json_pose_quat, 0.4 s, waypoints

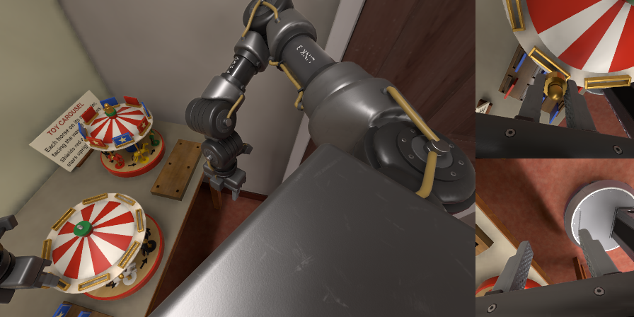R 350 -249 182, 0 0 -100, -98 -21 0, 57. L 446 198 231, 0 1 -100, -67 -75 -1, 24. Base. Camera 103 -53 761, 43 -43 -80, -71 -71 0
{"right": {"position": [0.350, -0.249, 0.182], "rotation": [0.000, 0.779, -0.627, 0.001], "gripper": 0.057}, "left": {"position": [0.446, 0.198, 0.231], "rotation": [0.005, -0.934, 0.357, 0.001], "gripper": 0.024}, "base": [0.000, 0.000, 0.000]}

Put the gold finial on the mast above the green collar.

{"right": {"position": [0.349, -0.249, 0.182]}, "left": {"position": [0.491, 0.108, 0.282], "rotation": [0.004, -0.996, 0.085, 0.000], "gripper": 0.018}}
